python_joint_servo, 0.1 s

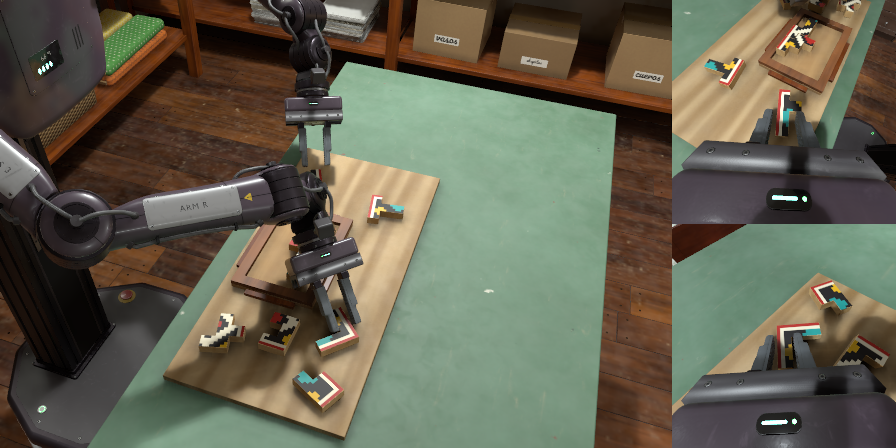R joints 55 10 -68 61 -47 -87 -38, 654 -121 855, 55 -55 -63, -71 -71 0, 27. L joints 30 71 -48 105 -45 11 -133, 485 210 885, 29 -66 -69, -91 -41 0, 33. Torso joints 737. Base. Camera 829 -714 1668, -22 68 -70, 95 32 2
right.servo_j([0.963, 0.173, -1.190, 1.069, -0.827, -1.515, -0.664])
right.gripper.move(0.027)
left.servo_j([0.529, 1.236, -0.832, 1.838, -0.781, 0.200, -2.322])
left.gripper.move(0.033)
torso.move(0.737)
base.move(0.000, 0.000, 0.000)

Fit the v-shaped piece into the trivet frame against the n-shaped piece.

right.servo_j([0.958, 0.175, -1.164, 1.086, -0.843, -1.535, -0.668])
